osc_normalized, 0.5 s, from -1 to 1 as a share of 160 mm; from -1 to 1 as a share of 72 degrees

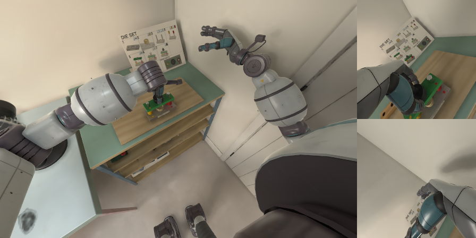R 679 -373 366, 56 83 -1, 83 -56 6, 119, tips 21 -14 152, 30 130 154, 6 130 155. L 652 -121 134, 1 5 -100, -98 18 0, 47, tips 22 -23 153, 30 -91 155, 6 -90 154. Base. Camera 167 -28 653, 50 -22 -84, -40 -92 0

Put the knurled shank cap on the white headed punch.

[0.000, 0.000, 0.000, 0.000, 0.000, 0.000, -1.00, 0.000, 0.000, 0.000, 0.000, 0.000, 0.000, 0.000, 0.000, 0.000, 0.000, 0.010, 0.005, 0.000, -0.002, -0.650, 0.46, 0.000, 0.000, 0.000, 0.000, 0.000, 0.000, 0.000, 0.000, 0.000, 0.000, 0.000, 0.000]
